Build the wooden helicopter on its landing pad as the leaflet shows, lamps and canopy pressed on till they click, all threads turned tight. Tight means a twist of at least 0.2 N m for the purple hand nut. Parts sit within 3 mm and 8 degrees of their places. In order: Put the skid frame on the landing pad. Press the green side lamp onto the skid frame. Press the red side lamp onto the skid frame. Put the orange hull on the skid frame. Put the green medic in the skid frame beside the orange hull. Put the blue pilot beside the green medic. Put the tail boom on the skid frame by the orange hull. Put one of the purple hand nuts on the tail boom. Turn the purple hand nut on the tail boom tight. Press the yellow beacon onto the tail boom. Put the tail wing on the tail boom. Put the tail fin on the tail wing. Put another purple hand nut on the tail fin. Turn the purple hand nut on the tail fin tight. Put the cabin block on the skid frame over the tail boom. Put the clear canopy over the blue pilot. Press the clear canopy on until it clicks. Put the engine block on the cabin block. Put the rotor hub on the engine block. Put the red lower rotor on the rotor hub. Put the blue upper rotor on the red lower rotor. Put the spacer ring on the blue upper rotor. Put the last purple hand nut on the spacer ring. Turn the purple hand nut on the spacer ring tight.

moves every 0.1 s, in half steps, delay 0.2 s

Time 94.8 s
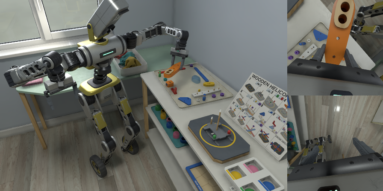C535 R402647455500600500426500433110e341623479 L547674584482595475420501560058e525630662

hold
B505500496
B515500489
L501500497501498502500 B526500480
B536499473
R499502498 L501500497 B545498466
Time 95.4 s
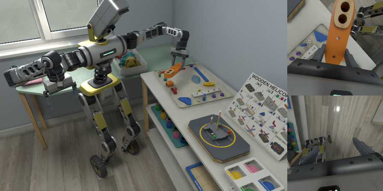C535 R401646454500600500425500434110e341623478 L548673581482595475421501561058e528630658

L501500497500502500500 B553498460
B560498455
L501500497 B565497452
R500500500 B567497450
